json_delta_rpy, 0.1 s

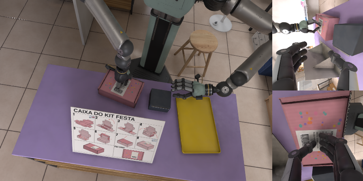R 532 -39 912, 1 0 -100, -100 -5 -2, 7, tips 0 -12 144, 23 12 146, 0 12 147, -23 12 147. L 493 249 1024, 32 -88 -35, 2 37 -93, 59, tips 0 39 145, 23 -38 147, 0 -38 146, -23 -38 146. Base. Camera 1018 170 1899, -44 -10 -89, -42 90 10

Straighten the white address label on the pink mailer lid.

{"right": {"position": {"x": 0.1, "y": -0.1, "z": 1.8}, "grip": 0.06}, "left": {"position": {"x": 0.2, "y": 0.3, "z": 0.1}}}
